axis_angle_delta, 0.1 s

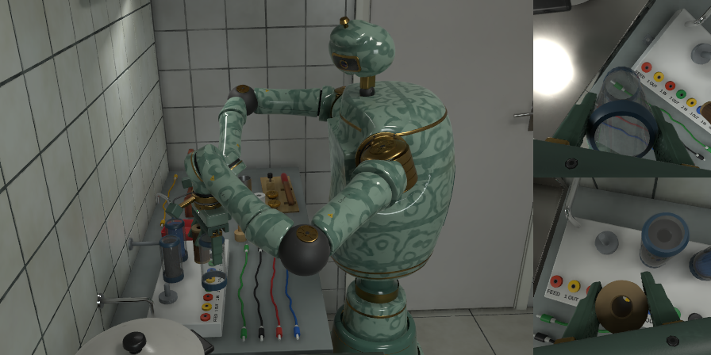R 505 50 189, 45 20 -87, 42 -91 1, 42. L 447 259 269, 1 -1 -100, 38 -92 1, 57. Base. Camera 354 1298 896, -3 -92 -40, -100 4 -3

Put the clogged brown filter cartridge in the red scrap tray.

right position: -0.6 -5.5 -0.4; rotation: -0.08 0.19 -0.98 2.1; gripper: 3.2
left position: 0.0 0.0 0.0; rotation: 1.00 0.01 0.02 0.1; gripper: 4.7
base: 0.0 0.0 0.0
